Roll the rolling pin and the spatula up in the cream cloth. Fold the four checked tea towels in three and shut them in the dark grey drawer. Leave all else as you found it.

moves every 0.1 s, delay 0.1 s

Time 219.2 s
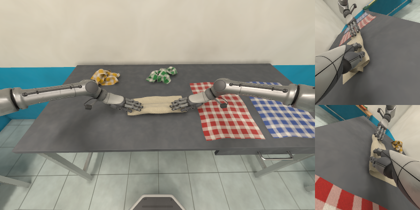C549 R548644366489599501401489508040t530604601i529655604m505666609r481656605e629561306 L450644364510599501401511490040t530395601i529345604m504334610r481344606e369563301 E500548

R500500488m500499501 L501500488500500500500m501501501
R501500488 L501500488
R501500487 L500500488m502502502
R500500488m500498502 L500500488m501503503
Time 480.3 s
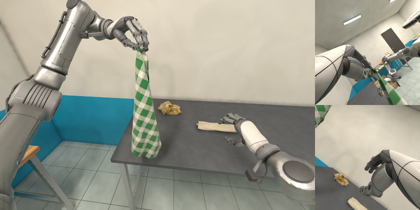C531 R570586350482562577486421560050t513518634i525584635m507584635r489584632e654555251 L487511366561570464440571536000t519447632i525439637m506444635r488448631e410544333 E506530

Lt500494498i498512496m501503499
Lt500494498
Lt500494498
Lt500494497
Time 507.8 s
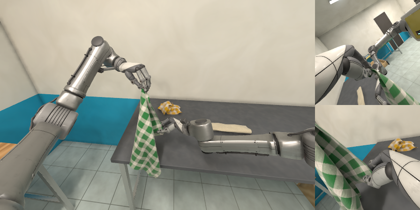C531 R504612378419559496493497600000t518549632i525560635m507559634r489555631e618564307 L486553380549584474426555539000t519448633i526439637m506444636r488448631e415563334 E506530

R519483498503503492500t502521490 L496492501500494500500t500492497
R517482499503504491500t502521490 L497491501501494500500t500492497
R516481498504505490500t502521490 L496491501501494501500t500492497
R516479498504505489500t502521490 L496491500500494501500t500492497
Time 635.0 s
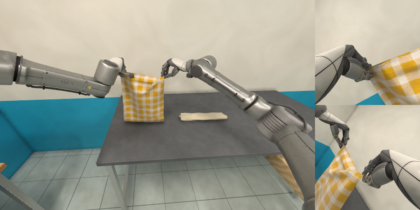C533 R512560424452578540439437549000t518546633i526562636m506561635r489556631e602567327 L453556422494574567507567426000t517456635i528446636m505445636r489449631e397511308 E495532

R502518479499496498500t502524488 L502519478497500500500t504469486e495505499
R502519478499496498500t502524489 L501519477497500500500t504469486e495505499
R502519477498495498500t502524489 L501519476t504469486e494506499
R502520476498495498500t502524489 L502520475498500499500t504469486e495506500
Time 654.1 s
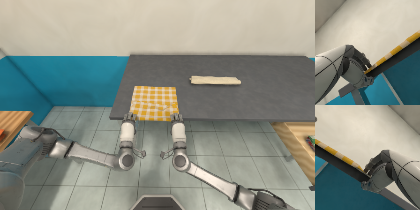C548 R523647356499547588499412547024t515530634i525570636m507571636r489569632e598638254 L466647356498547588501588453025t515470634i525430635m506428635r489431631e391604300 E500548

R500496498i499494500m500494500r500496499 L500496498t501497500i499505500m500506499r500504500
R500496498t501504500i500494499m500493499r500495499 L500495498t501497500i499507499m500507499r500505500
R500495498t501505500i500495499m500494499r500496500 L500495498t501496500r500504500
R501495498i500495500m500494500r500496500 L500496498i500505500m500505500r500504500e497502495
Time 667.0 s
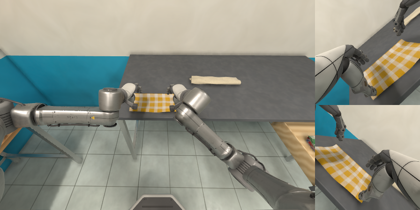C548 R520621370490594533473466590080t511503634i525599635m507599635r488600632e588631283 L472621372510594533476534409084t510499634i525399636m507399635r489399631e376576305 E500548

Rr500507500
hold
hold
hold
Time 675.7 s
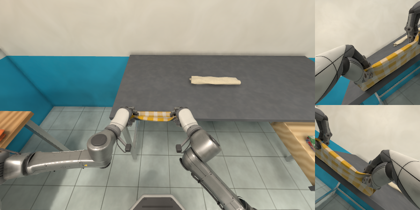C548 R521626347475579556480439577000t517542634i526558635m507559635r489551630e589643240 L472626347524579557482561423000t517457633i525441636m507441635r488448630e370601278 E500548

R501482498492500499500t502524490 L500482498492500500500t502478490
R501485499492500499500t502524490 L501484498492500500500t502478490e498483515
R501487499492500500500t502524490 L501486499492500500500t502478490e499482516
R501488499492500500500t502524490 L501488499493500500500t502478491e499483514
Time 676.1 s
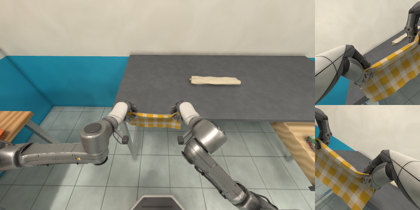C548 R521619345475586545480450584000t517542634i526558635m507559635r489551630e589641253 L472619346524585546482551416000t517457633i525441636m507441635r488448630e369594283 E500548

R501490499492500500500t502524490 L500490499493500500500t502478491e499481514
R500491499493500500500t502524490 L500492499493500501500t502478490e498479514
Rt502524490 L500495499495500501500t502478490e499486509
Rt502524490 Lt502478490e500494504
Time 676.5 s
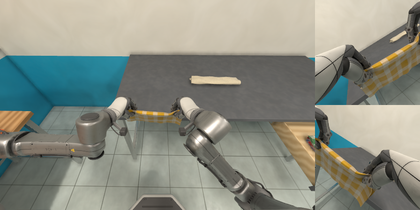C548 R521615345475590535480460589000t517542634i526558635m507559635r489551630e588639263 L472615345524590536482541411000t517457633i525441636m507441635r488448630e368586289 E500548

Rt502524490 Lt502478490
R501499499500500500500t502524490 Lt502478490
Rt502524490 Lt502478491
Rt502524490 Lt502478491
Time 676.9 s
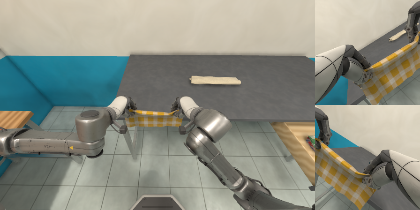C548 R521614345475591534480461590000t517542634i526558635m507559635r489551630e588639264 L472614345523591535482539410000t517457633i525441636m507441635r488448630e368584290 E500548

Rt502524490 Lt502478490
Rt502524490 Lt502478490i497516493
Rt502524490 L501500500t502478490
Rt502524490 Lt502478490
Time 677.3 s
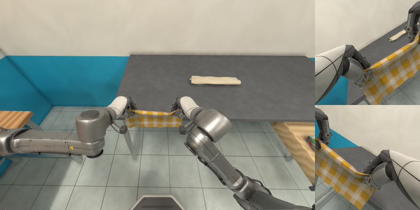C548 R521614345475591534480461590000t517542634i526558635m507559635r489551630e588639264 L472614345523591535482539410000t517457633i525441636m507441635r488448630e368585290 E500548

Rt502524490 Lt502478490
Rt502524490 Lt502478491
Rt502524490 Lt502478491
Rt502524490 Lt502478490
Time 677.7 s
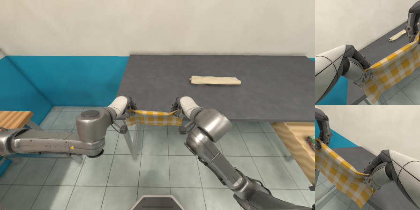C548 R521614345475591534480461590000t517542634i526558635m507559635r489551630e588639264 L472615345523591535482539410000t517457633i524441636m507441635r488448630e368585290 E500548

Rt502524490 Lt502478490
Rt502524490 Lt502478490
Rt502524490 Lt502478490
Rt502524490 Lt502478490
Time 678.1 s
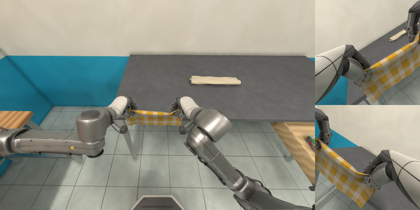C548 R521614345475591534480461590000t517542634i526558635m507559635r489551630e588639264 L472614345523591535482539410000t517457633i524441636m507441635r488448630e368585290 E500548

Rt502524490 Lt502478491
Rt502524490 Lt502478491
Rt502524490 Lt502478490
Rt502524490 Lt502478490
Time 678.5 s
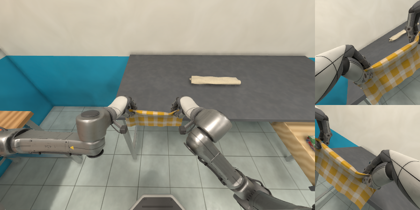C548 R521614345475591534480461590000t517542634i526558635m507559635r489551630e588639264 L472614345523591535482539410000t517457633i524441636m507441635r488448630e368585290 E500548

Rt502524490 Lt502478490
Rt502524490 Lt502478490
Rt502524490 Lt502478491
Rt502524490 Lt502478491
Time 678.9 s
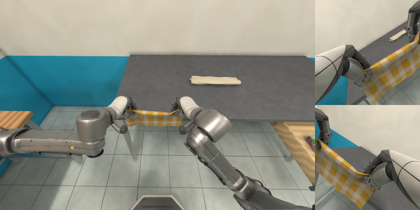C548 R521614345475591534480461590000t517542634i526558635m507559635r489551630e588639264 L472614345523591535482539410000t517457633i524441636m507441635r488448630e368585290 E500548

Rt502524490 Lt502478490
Rt502524490 Lt502478490
Rt502524490 Lt502478490
Rt502524490 Lt502478490
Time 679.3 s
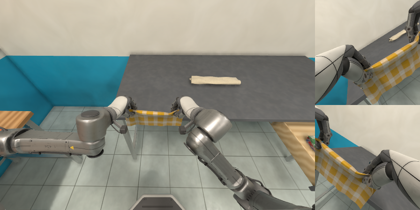C548 R521614345475591534480461590000t517542634i526558635m507559635r489551630e588639264 L472614345523591535482539410000t517457633i524441636m507441635r488448630e368585290 E500548

Rt502524490 Lt502478491
Rt502524490e506497504 Lt502478491
Rt502524490e525487513 Lt502478490
Rt502524490e542476522 Lt502478490
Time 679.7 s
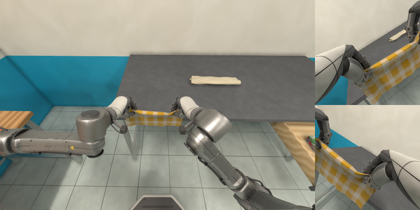C548 R521614345475591534480461590000t517542634i526558635m507559635r489551630e589639265 L472614345523591535482539410000t517457633i524441636m507441635r488448630e368585290 E500548

Rt502524490e547468527 Lt502478490
Rt502524490e545464528 Lt502478490
Rt502524490e541460528 Lt502478491
Rt502524490e537457528 Lt502478491
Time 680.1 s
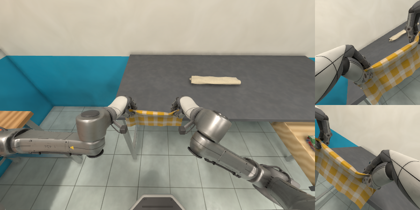C548 R521614345475591535480460590000t517542634i526558635m507559635r489551630e606627275 L472614345523591535482539410000t517457633i524441636m507441635r488448630e368585290 E500548

Rt502524490e533455528 Lt502478490
Rt502524490e527456527 Lt502478490
R501499500t502524490e517469518 Lt502478490
Rt502524490 Lt502478490
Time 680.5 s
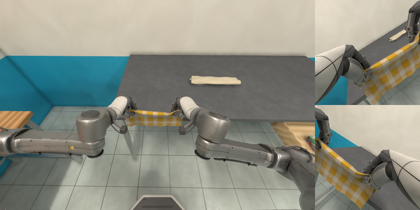C548 R521614345475591535480460590000t517542634i526558635m507559635r489551630e620609286 L472615345523591535482539410000t517457633i524441636m507441635r488448630e368585290 E500548

Rt502524490 Lt502478491
Rt502524490 Lt502478491
Rt502524490 Lt502478490
Rt502524490 L500499499t502478490
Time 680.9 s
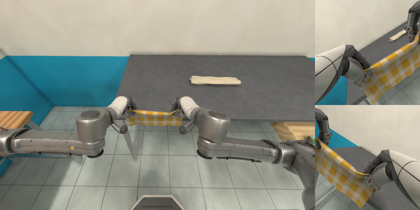C548 R521614345475591534480461590000t517542634i526558635m507559635r489551630e622606288 L472615345523591535482539410000t517457633i524441636m507441635r488448630e368585290 E500548

Rt502524490 Lt502478490
Rt502524490 Lt502478490
Rt502524490 Lt502478491
Rt502524490 Lt502478491
Rt502524490 Lt502478490 B500499500
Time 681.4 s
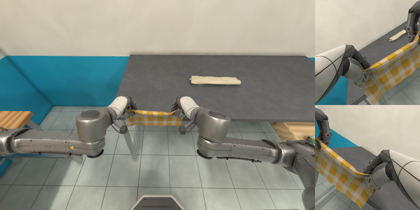C548 R521614345475591534480461590000t517542634i526558635m507559635r489551630e622606288 L472614345523591535482539410000t517457633i524441636m507441635r488448630e368585290 E500548

Rt502524490 Lt502478490 B498494500
Rt502524490 Lt502478490 B496486500
R503499498500500500500t502524490 Lt502478490 B493476500
Rt502524490 Lt502478491 B491466500
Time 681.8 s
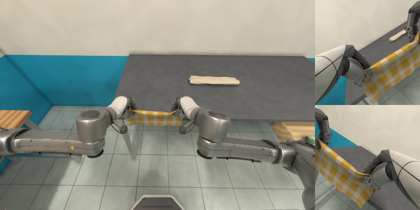C549 R522614345475591534480461590000t517542634i526558635m507559635r489551630e622606288 L472615345524591535482539410000t517457633i524441636m507441635r488448630e368585290 E500548

Rt502524490 Lt502478491 B488458500
Rt502524490 Lt502478490 B486451500
Rt502524490 Lt502478490 B484445499
Rt502524490 Lt502478490 B483440499
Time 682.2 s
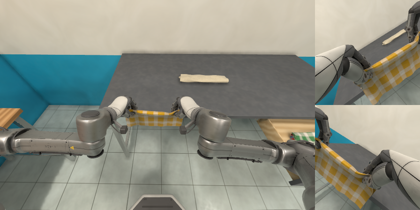C549 R522614345475591534480461590000t517542634i526558635m507559635r489551630e619606289 L472614345523591535482539410000t517457633i524441636m507441635r488448630e366585291 E500548

Rt502524490 Lt502478490 B482437500
Rt502524490 Lt502478490 B481435500
Rt502524490 Lt502478491 B481434499
Rt502524490 Lt502478491 B481434499
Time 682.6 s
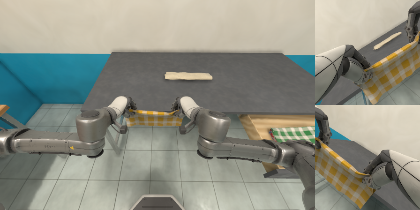C549 R521614345475591534480461590000t517542634i526558635m507559635r489551630e618606289 L472615345523591535482539410000t517457633i524441636m507441635r488448630e364585291 E500548

Rt502524490 Lt502478490 B482437500
Rt502524490 Lt502478490 B483442500
Rt502524490 Lt502478490 B485448500
Rt502524490 Lt502478490 B487454500
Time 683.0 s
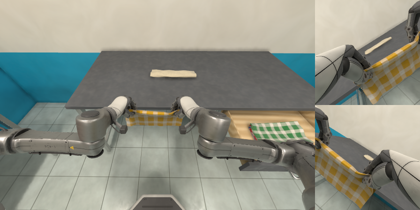C548 R521614345475591534480461590000t517542634i526558635m507559635r489551630e618606289 L471614345523591535482539410000t517457633i524441636m507441635r488448630e364585291 E500548

Rt502524490 Lt502478491 B489461500
Rt502524490 Lt502478491 B492470499
Rt502524490 Lt502478490 B494479499
Rt502524490 L497500499500500499500t502478490 B497489500
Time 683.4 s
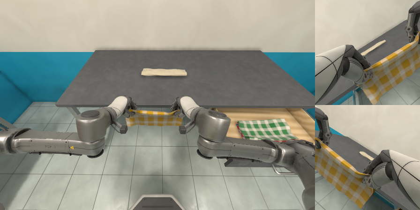C548 R521614345475591534480461590000t517542634i526558635m507559635r489551630e619606289 L471614345523591535482539410000t517457633i524440636m507441635r488448630e366585291 E500548

Rt502524490 Lt502478490 B499495501
Rt502524490 Lt502478490 B500494500
Rt502524490 Lt502478490 B500488500
Rt502524490 L503498499t502478491 B500480500
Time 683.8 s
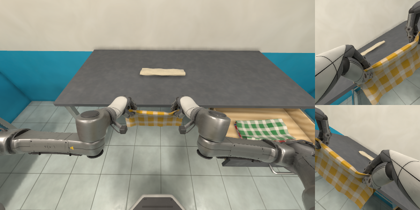C549 R522614345476591534480461590000t517542634i526558635m507559635r489551630e622606288 L472615345524591535482539410000t517457633i524441636m507441635r488448630e369585290 E500548

Rt502524490 Lt502478491 B500472500
Rt502524490 Lt502478490 B500466500
Rt502524490 Lt502478490 B499460500
Rt502524490 Lt502478490 B499455500
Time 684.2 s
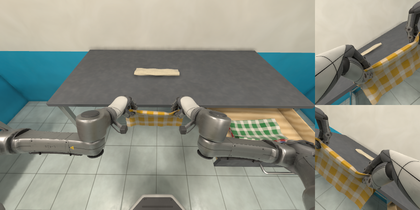C548 R522614345475591534480461590000t517542634i526558635m507559635r489551630e620606288 L472614345524591535482539410000t517457633i524441636m507441635r488448630e366585290 E500548

Rt502524490 Lt502478490 B500449500
Rt502524490 Lt502478491 B500445499
Rt502524490 Lt502478491 B499440499
Rt502524490 Lt502478490 B499437500
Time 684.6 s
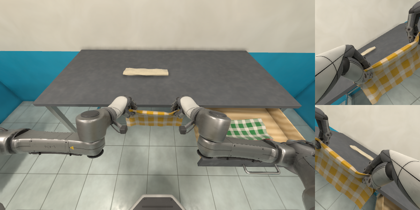C549 R522615345475591534480461590000t517542634i526558635m507559635r489551630e619606288 L472615345524591535482539410000t517457633i524441636m507441635r488448630e365585290 E500548

Rt502524490 Lt502478490 B500433500
Rt502524490 Lt502478490 B500431499
Rt502524490 Lt502478490 B500429499
Rt502524490 Lt502478491 B499428500
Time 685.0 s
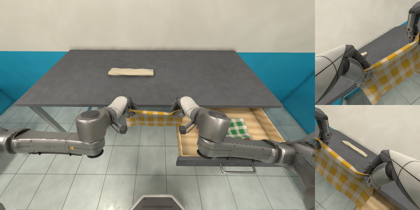C548 R521614345475591534480461590000t517542634i526558635m507559635r489551630e618606288 L472615345524591535482539410000t517457633i524441636m507441635r488448630e364585290 E500548

Rt502524490 Lt502478491 B499426500
Rt502524490 Lt502478490 B499427500
Rt502524490 Lt502478490 B500428499
Rt502524490 Lt502478490 B500430499
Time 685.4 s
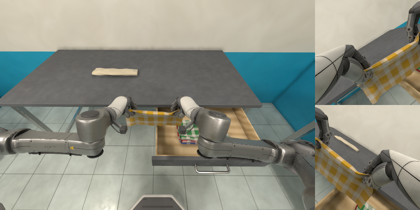C548 R521614345475591534480461590000t517542634i526558635m507559635r489551630e618606288 L472614345524591535482539410000t517457633i524441636m507441635r488448630e364585290 E500548

Rt502524490 Lt502478490 B500431500
Rt502524490 Lt502478491 B499434500
Rt502524490 Lt502478491 B499438500
Rt502524490 Lt502478490 B500443499
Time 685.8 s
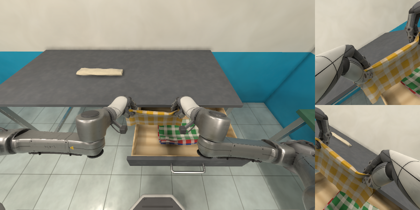C549 R521615345475591534480461590000t517542634i526558635m507559635r489551630e618606288 L472614345524591535482539410000t517457633i524441636m507441635r488448630e364585290 E500548

Rt502524490 Lt502478490 B500447499
Rt502524490 Lt502478490 B500452500
Rt502524490 Lt502478490 B500458500
Rt502524490 Lt502478491 B500464500
